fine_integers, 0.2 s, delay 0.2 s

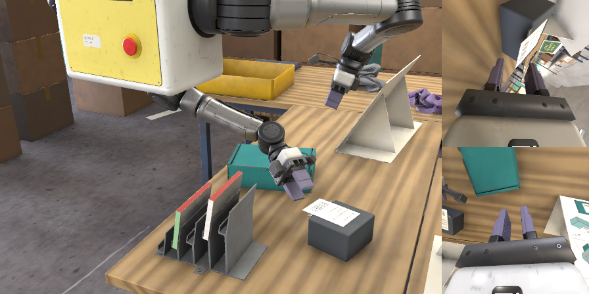R 583 -194 1071, -17 30 -94, 93 35 -5, 22. L 267 -251 935, -42 -74 -52, -15 -51 85, 41. Base. Camera -737 -721 1535, 75 53 -40, 57 -82 -3
58301,-19391,107060,-16133,-23067,-2217,2227,26728,-25125,93494,21039,-4216,-3684,4082,0,0,0

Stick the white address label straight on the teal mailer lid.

58254,-19254,106939,-16117,-23059,-2192,2227,25890,-26392,92870,20598,-3348,-3738,4082,0,-5,0
